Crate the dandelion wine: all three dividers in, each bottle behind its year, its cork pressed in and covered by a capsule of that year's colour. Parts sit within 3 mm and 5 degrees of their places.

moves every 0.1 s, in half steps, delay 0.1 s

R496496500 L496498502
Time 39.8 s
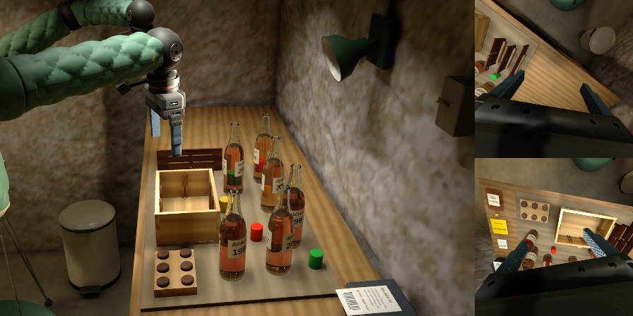C526 R460615492500600500448500586110e380565394 L421619630500600500448500586110e333581719

B500500495
B500500481
B500500464
L497496495 B500500449
B500500439
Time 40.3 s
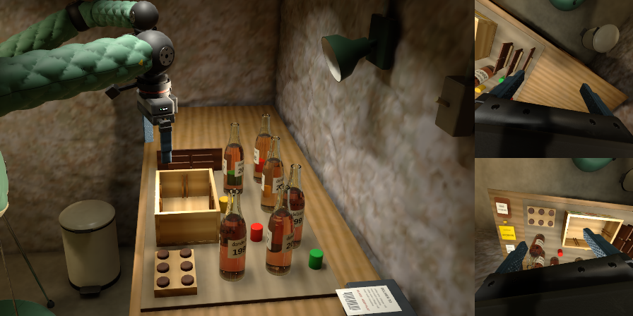C526 R455615480500600500455500589110e371565389 L427620620500600500454500589110e342581716

L497496499 B500500435
B500500435
B500500441
R497496504 B500500456
B499500473
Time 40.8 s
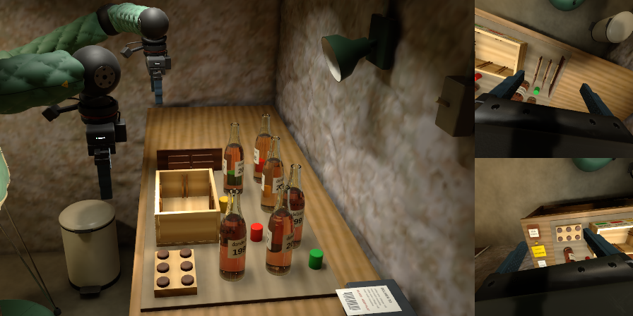C526 R437615444500600500475500597110e334565374 L439619587500600500475500597110e377581699

hold
hold
hold
hold
hold
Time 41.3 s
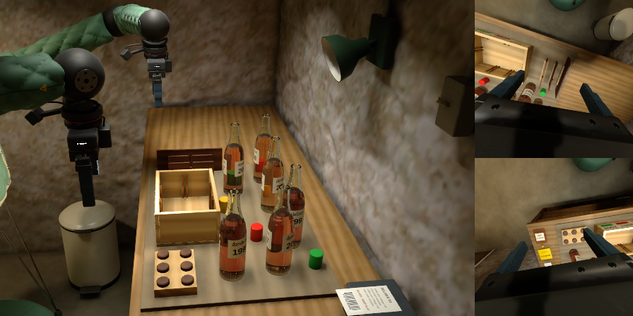C526 R433615440500600500478500598110e326565372 L440620583500600500478500598110e384581695

hold
hold
hold
R500510516500502500500 L507516508500502500460
R503528530500504500500 L517536511500504500460
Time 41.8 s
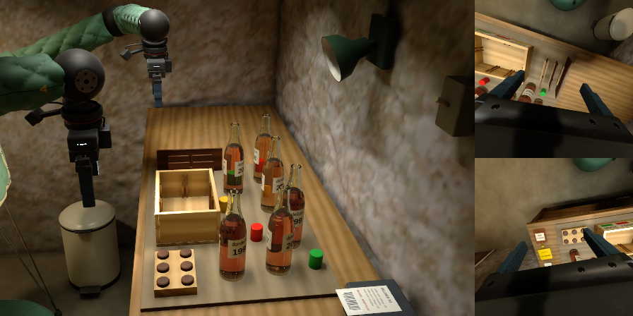C526 R433615440500600500478500598110e326565372 L440620582500600500478500598110e384581695

R510546547500504500500 L533562519500504500460
R513554557500504500500 L544578522500504500460
R510556560500504500500 L549592528499504498460e517554502
R506546553500506500500 L549596528499506498500e515554503
R503532539 L549596528499506498500e518558499
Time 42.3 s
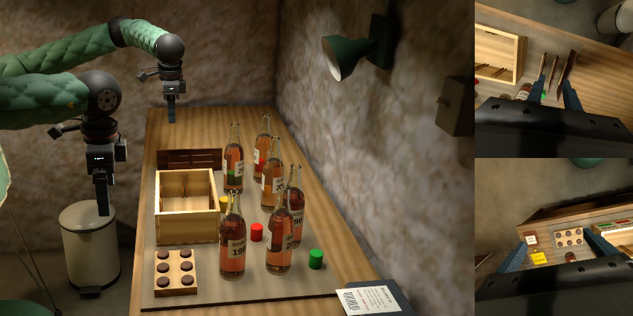C526 R437628453499600500482500598110e336564374 L451639588500600500482500598033e387591696

R501520527501504497500 L547596524e519556497
L542600523500504500500
R497500504 L535600518500506500500
R496496502 L520592512
L507578505
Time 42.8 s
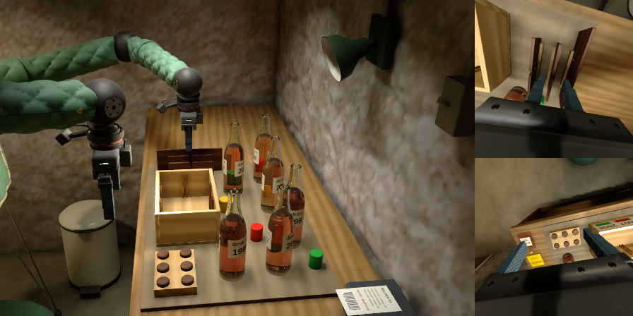C526 R437633457500600500484500599110e341562376 L462665593499600500486500599033e390605697

L498556501
L496534500
L496516502
hold
hold
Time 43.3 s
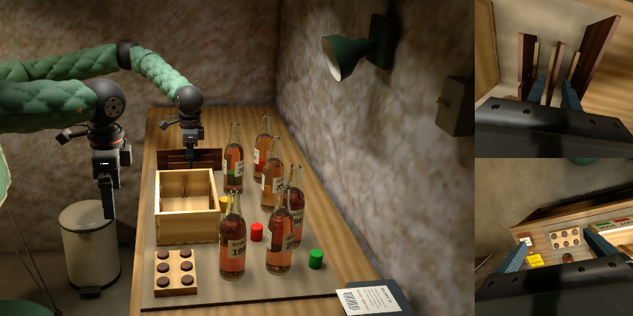C526 R437632457500600500484500599110e341562376 L462677593500600500486500599033e391612697

hold
hold
hold
R496494500 L496494500
R494492501
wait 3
L500500500
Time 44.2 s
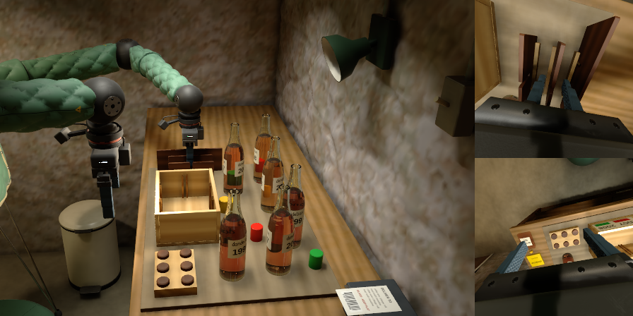C526 R437632457500600500484500599110e340562376 L462676593500600500486500599033e391612697

L504500498499498498500
hold
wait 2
L497498499500500500466
hold
hold
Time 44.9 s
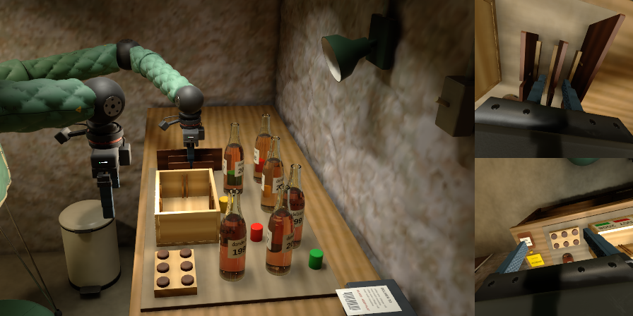C526 R437632457500600500484500599110e340562376 L463676593500600500485500599033e391612697

hold
L497496504
hold
L496486502
L498468501e503484494
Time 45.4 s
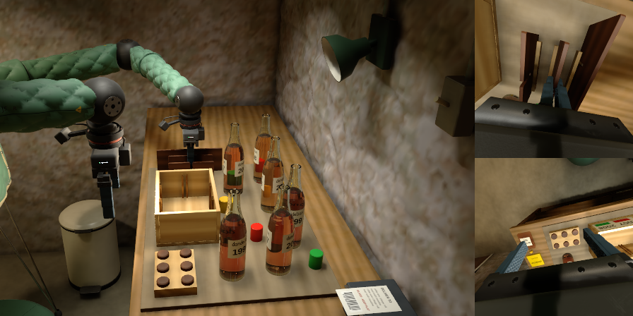C526 R437632457500600500484500599110e340562376 L463677593500600500485500599005e391612697

L499442498
L498418492
L496406477
L499402457
L501414436e535456442
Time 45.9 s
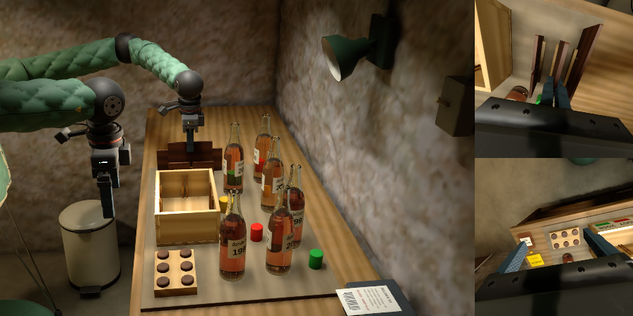C526 R437632457500600500484500599110e340562376 L463662590500600500485500599005e391605695

L503430418
L505448404
L505470397
L507484391
L506492390e550492400
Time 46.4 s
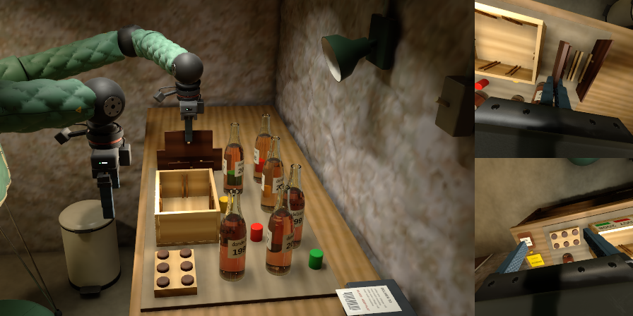C526 R437632457500600500484500599110e340562376 L464646569500600500485500599005e401595678

L506496390
L506498390
L506500390
L504500395
L504502407
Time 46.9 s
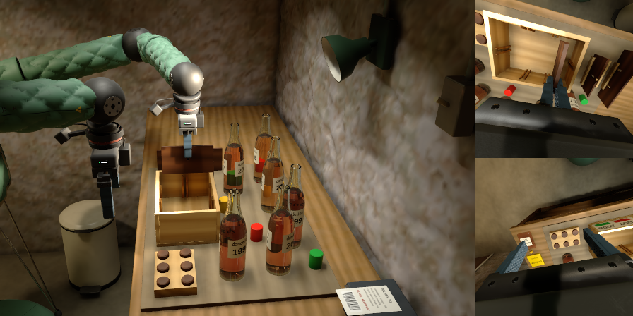C526 R437632457500600500484500599110e340562376 L467646537500600500485500599005e413594649

L503504421499498498500
L502506442
L500510463e513508452
L499508485
L498502496
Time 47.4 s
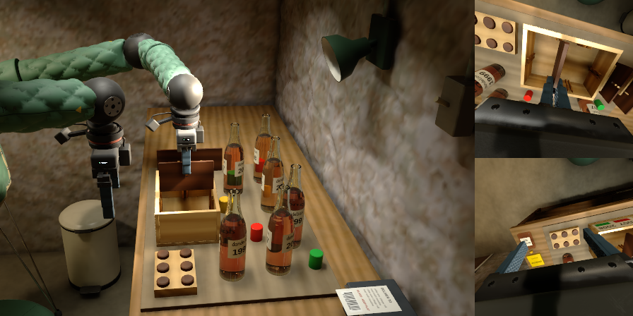C526 R437632457500600500484500599110e340561376 L468648521500600500484500599005e416594637

hold
hold
hold
L496500500
L496506500501500502500
L496512500
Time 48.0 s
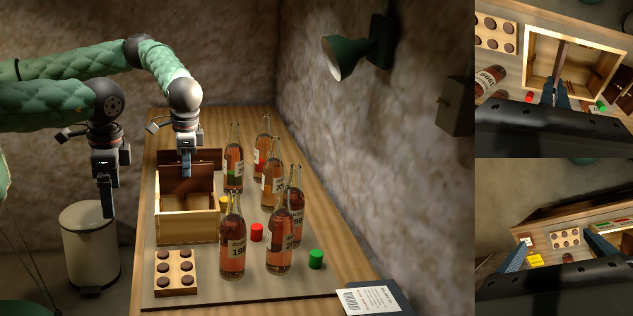C526 R437632457500600500484500599110e340561376 L468649520500600500485500599005e416594636

L496514502
L496512502
L498508501
hold
hold
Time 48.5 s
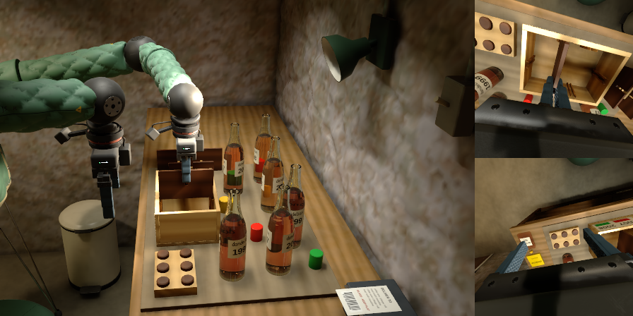C526 R437632457500600500484500599110e340561376 L468653520499600500485500599005e417596636

L496496502
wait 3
L498512501
L498532501
L496560502
L496576502
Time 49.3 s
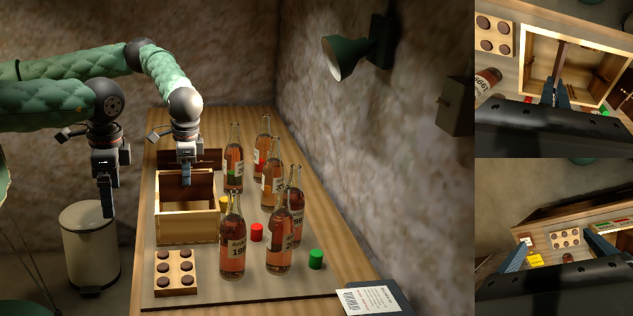C526 R437632457500600500484500599110e340561376 L468656520499600500485499599005e417598636

L496574502
L498556501
L498536501
L498518501
L497506499
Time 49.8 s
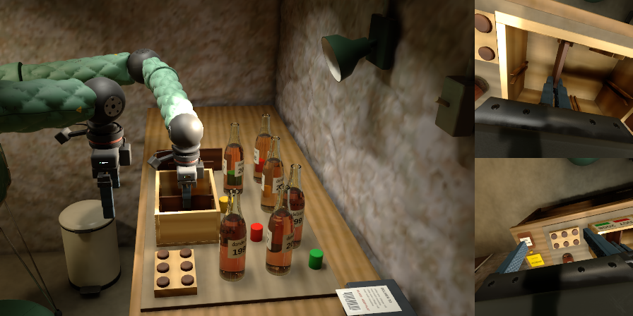C526 R437632457500600500484500599110e340561376 L468673520499600500485500599005e419607636

hold
hold
hold
L496498502500500500529
hold
hold
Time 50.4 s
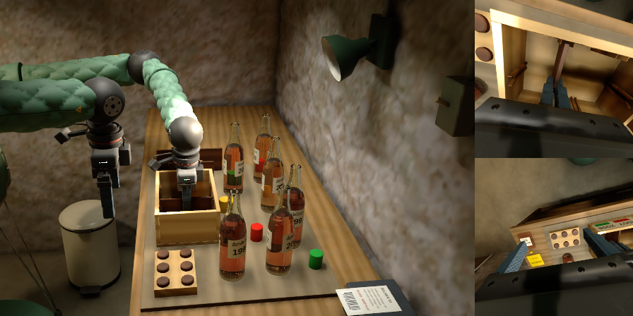C526 R437632457500600500484500599110e340562376 L468674520500600500485500599011e419608636

hold
L498486501
L498468501
L498450505
L498438513
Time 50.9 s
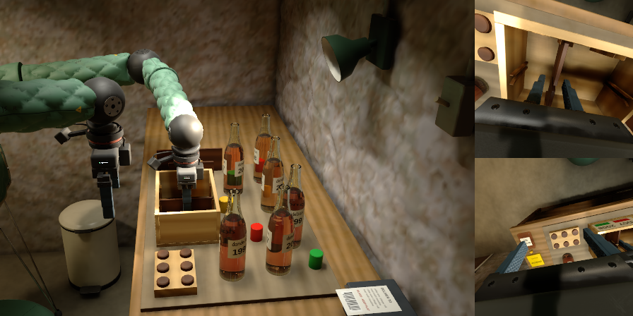C526 R437632457500600500484500599110e340561376 L468670520499600500485500599034e419605637

L497440531e493474515
L495448557e486476542
L494462585e481486565
L492474602e477496579
L492486611500502500500e474506585
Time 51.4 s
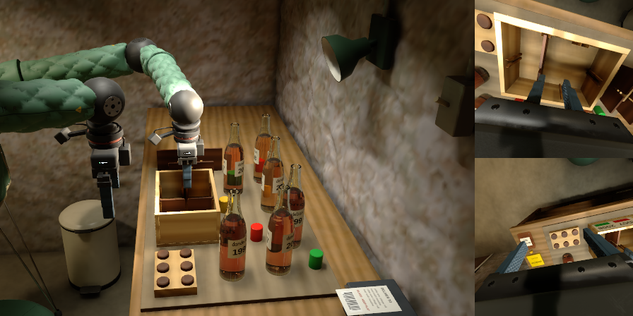C526 R437632457500600500484500599110e341561376 L467659531500600500485500599034e415599646

L492494614e470510587
R497498499 L492504611500500500500e468514583
L492508614e463514586
L491514610e464518576
L493520604e464520572
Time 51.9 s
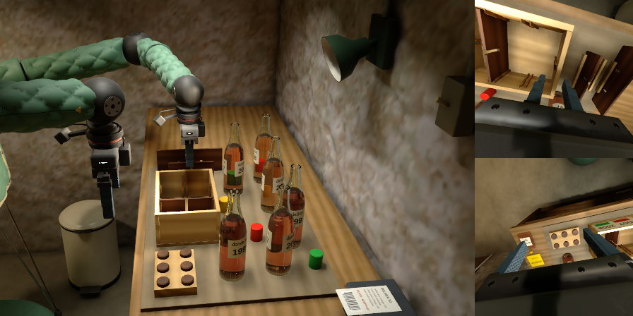C526 R437632457500600500484500599110e340562376 L466659560500600500485500599034e406600671

L494528590
L494534565
L497544540
L498554517
L496552505
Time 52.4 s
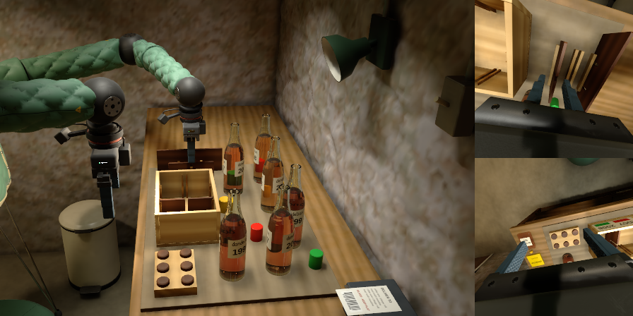C526 R437632457500600500484500599110e340562376 L465668580500600500485500599034e398607687

L496542502
L498522501
L498508501
hold
hold
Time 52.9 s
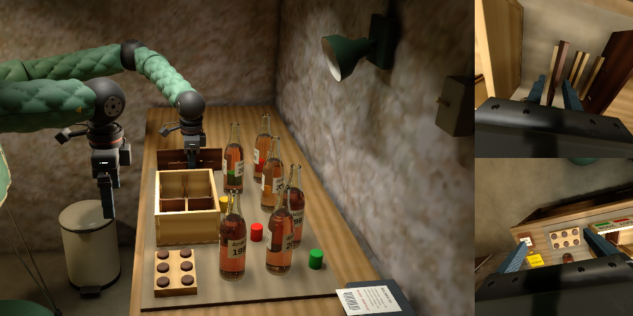C526 R437632457500600500484500599110e340562376 L465677580500600500485500599034e398610687

hold
L498496501500502500466
hold
hold
hold
hold
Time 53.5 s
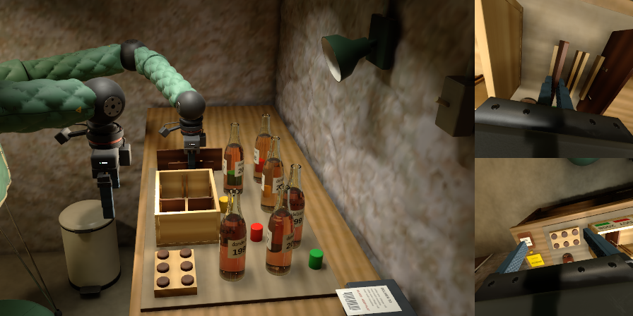C526 R437632457500600500484500599110e340562376 L465677580500600500486500599005e398610687

hold
L496486502
L496466502
L497440495e503472489
L499418485e507462480
L498402467e514458467
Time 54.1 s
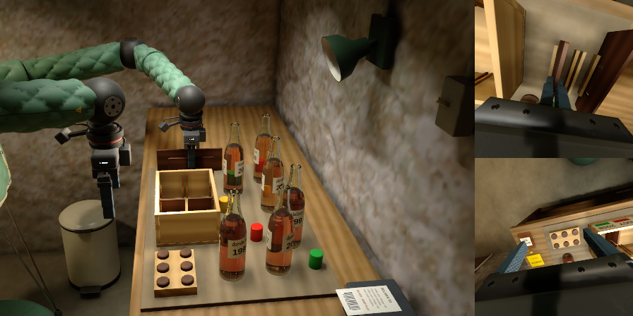C526 R437632457500600500484500599110e340562376 L465671580500600500486500599005e398607687

L497404449e522456452
L497410428500498500500
L498430412
L498450401
L498472396
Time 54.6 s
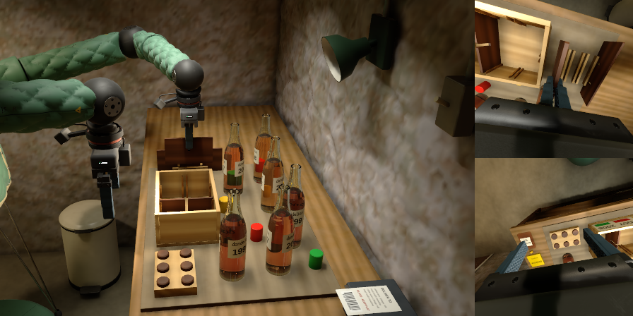C526 R437632457500600500484500599110e340562376 L465648565500600500485500599005e403595675

L496490402e537494414
L497502415
L498510437
L496516463
L498514483
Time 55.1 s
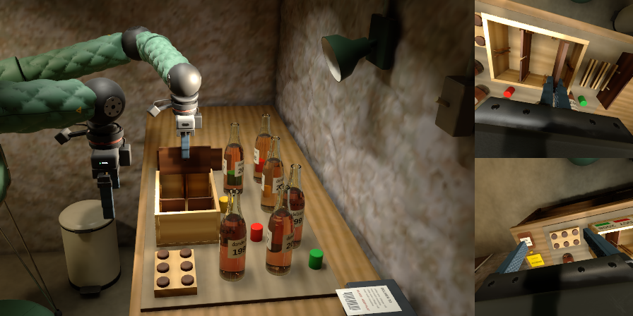C526 R437632457500600500484500599110e340562376 L465647540500600500485500599005e411593655

hold
hold
hold
L498502501
L498506501499498498500
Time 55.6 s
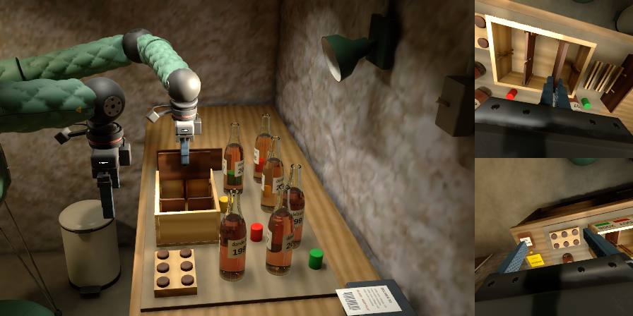C526 R437632457500600500484500599110e340562376 L465649539500600500485500599005e412594654

L498512501
L496514502
L496514502
L498508501
L498502501
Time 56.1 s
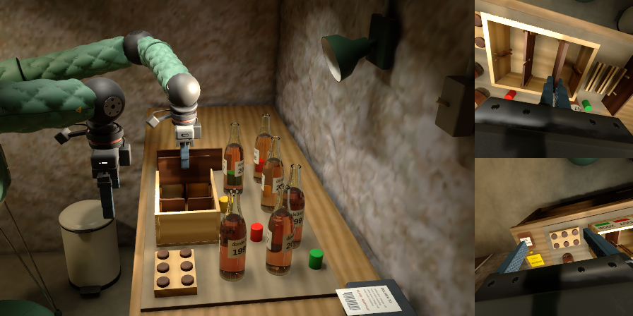C526 R437632457500600500484500599110e340562376 L465652539500600500484500599005e412596654

hold
hold
L496514502
L496534502
L497560504
L498572501
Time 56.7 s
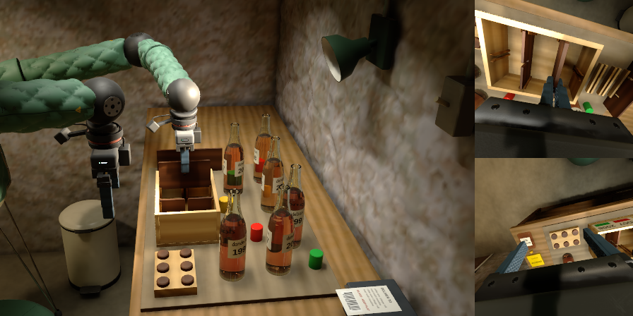C526 R437632457500600500484500599110e340562376 L465657539500600500484500599005e412598654

L498572501e510538490
L498558501e509532488
L496536502
L496522502
L498504501
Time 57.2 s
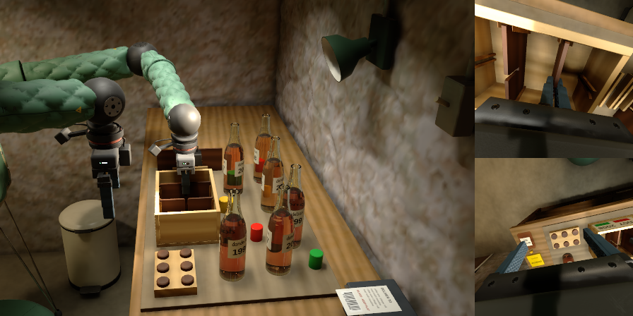C526 R437632457500600500484500599110e340562376 L465673539500600500484500599005e414606655

hold
hold
hold
R496496502500500500460 L498498501500500500529
R496496502500500500460
R498496501500500500460
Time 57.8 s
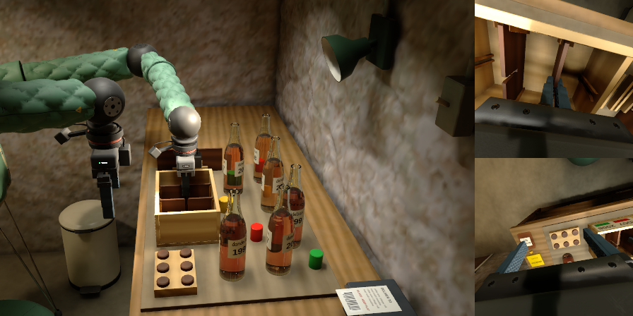C526 R437632457500600500484500599100e340562376 L465674539500600500484500599006e414607654

R498496501500500500466 L496498502499500498500
hold
hold
R499496503 L498492501
R515496506 L498478501
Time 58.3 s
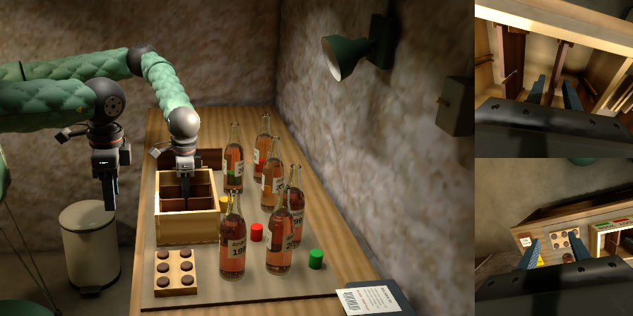C526 R437632457500600500484500599055e340562376 L465674539501600500484500599034e414607655

R534494511 L498462501
R557492517 L499448507
R575490521 L498442517
R589488525 L496446539500502500500
R595486528e590454565 L492454561
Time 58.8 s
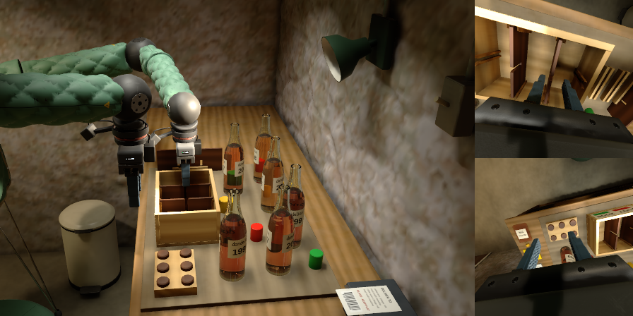C526 R454631461500600500484500599055e355554385 L465662542501600500485500599034e412601658

R598484529e590458569 L491466584
R599484528 L490476599
R600486525 L490486608
R600488525 L491492610500502500500e460504577
R596488525 L491500610
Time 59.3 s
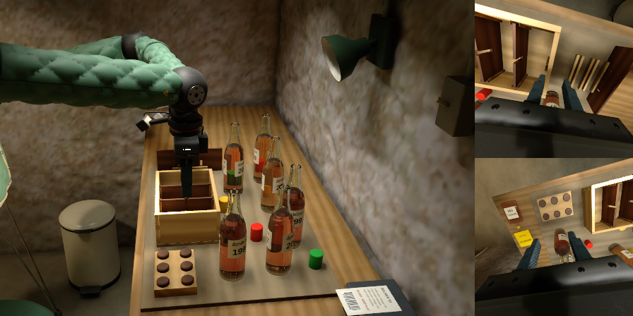C526 R477628467499600500484500599055e371547398 L463657564501600500485501599034e404599674

R589490525 L491504605
R577492520 L490508608
R561496517 L490512606501502502500
R538502511 L488518600e458520557
R519508506 L491524587e464522547
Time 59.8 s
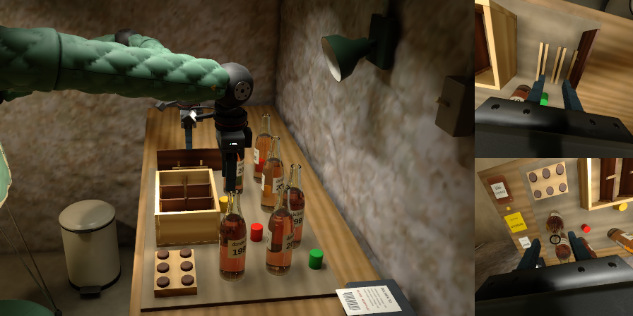C526 R498627473499600500484500599055e387545411 L462660592500600500487500599034e391602695

R505506502 L493532566e474524535
L494540544
L496548523
L499550507500502500500
L498544501
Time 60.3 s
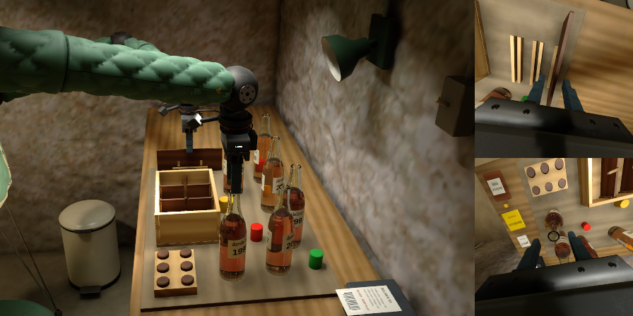C526 R500629473500600500484500599055e390546413 L461671604500600500487500599034e383607704

L498532501
L496514502
hold
L498498501
hold
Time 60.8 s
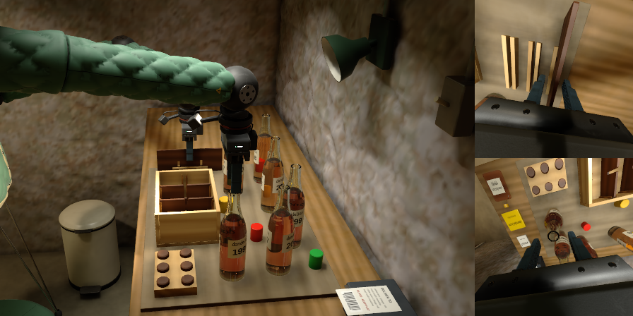C526 R500629473500600500484500599055e390546413 L461677604500600500488500599034e384611705

hold
hold
L496498502500500500466
hold
hold
L498496501
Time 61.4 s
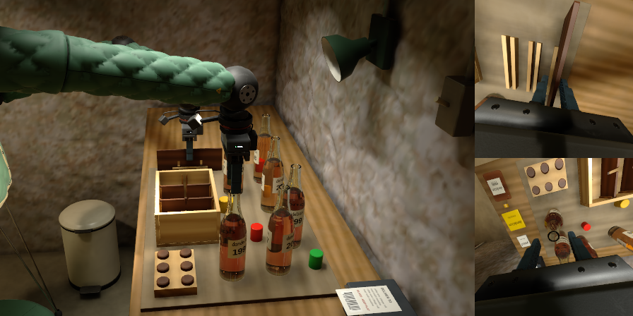C526 R500629473500600500484500599055e390546413 L461677604500600500488500599013e384611705

hold
hold
L499486498499502498500
L499468498
L499450494499494498500
L498438488499482498500
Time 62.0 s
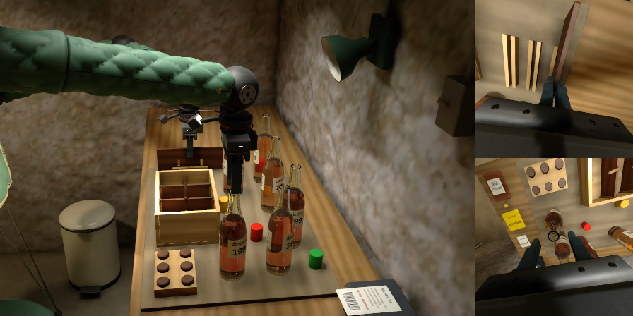C526 R500629473500600500484500599055e390546413 L461675605500600501487499599005e384610704

L498434476497472499500e515472478
L500434463497464499500e520466471
L501438452500462500500
L502440442500460500500
L502444437500462500500
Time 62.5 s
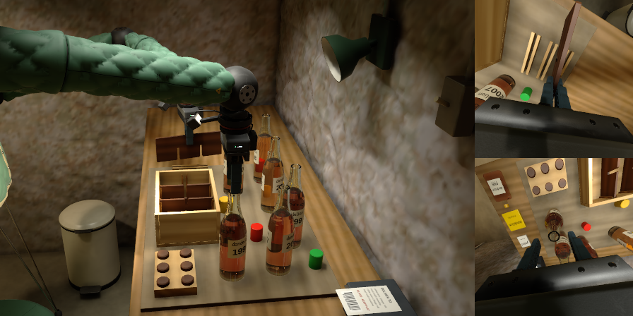C526 R500629473500600500484500599055e390546413 L461659597500600500462500593005e387601699

L504448436500462500500
L502452433500462500500
L502456428499462498500e538472436
L503464426499462498500e537472434
L503472423499462498500
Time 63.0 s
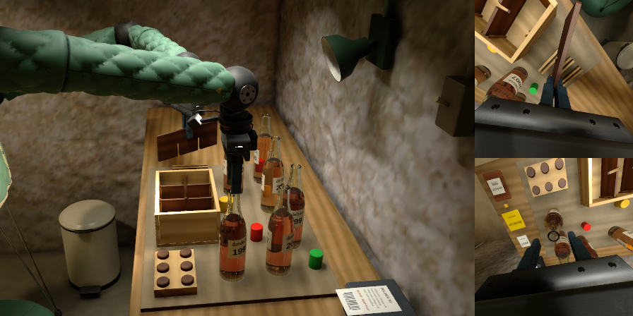C526 R500629473500600500484500599055e390546413 L463647580500600500433500574005e395592686

L503482421500462500500
L504490420500462500500
L503496418500460500500
L504500420499462498500e534494424
L502502417499462498500e534494420
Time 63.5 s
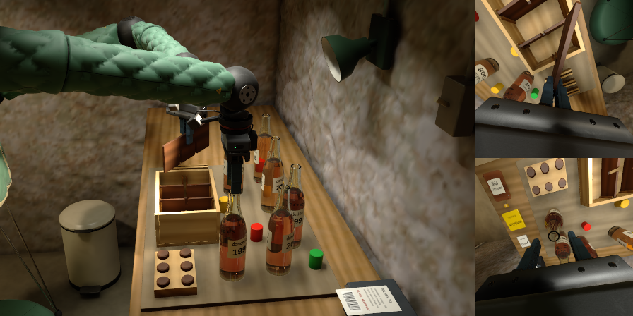C526 R500629473500600500484500599055e390546413 L464644559500600501412499547005e403586669

L503504418499462498500e532498421
L503506426499462498500e530502425
L502508433498462501500e526506431
L501506440498460501500
L501506452499462498500
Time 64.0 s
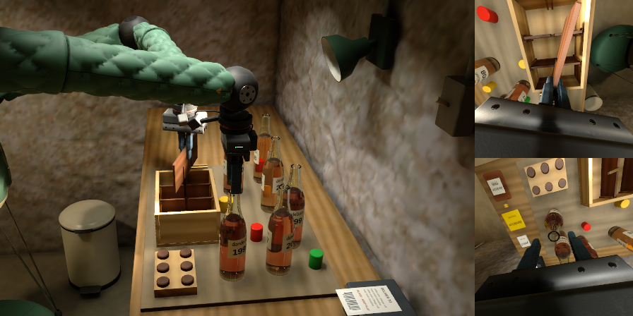C526 R500629473500600500484500599055e390546413 L466646538500600500401500514005e409583652

L499508464499466498500
L499510478500472500500
L500508491500480500500
hold
L496498500
